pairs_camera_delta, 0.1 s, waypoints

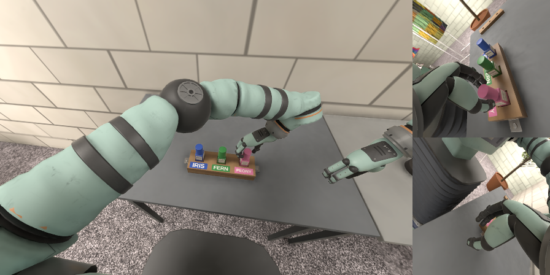R 328 96 369, 1 62 79, -99 10 -6, 34, tips 12 16 105, 20 62 105, 5 63 105. L 136 49 496, 2 62 78, 97 -21 14, 33, tips 13 -17 104, 20 -62 105, 6 -62 106. Base. Head 8 45. Camera 526, -2 -62 -78

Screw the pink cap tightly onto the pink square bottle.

R: position x=-1 y=+0 z=+0 grip=-1 thumb thumb_x=+0 thumb_y=+0 thumb_z=+0 middle middle_x=+0 middle_y=+0 middle_z=+0 | L: position x=-1 y=+0 z=+1 rotation rx=+0.0 ry=-16.3 rz=-20.3 grip=+1 thumb thumb_x=+0 thumb_y=+0 thumb_z=+0 index index_x=+0 index_y=+0 index_z=+0 middle middle_x=+0 middle_y=+0 middle_z=+0 | base forward=+0 left=+0 turn_left=+0.0 | head pan=+0.0 tilt=-0.2
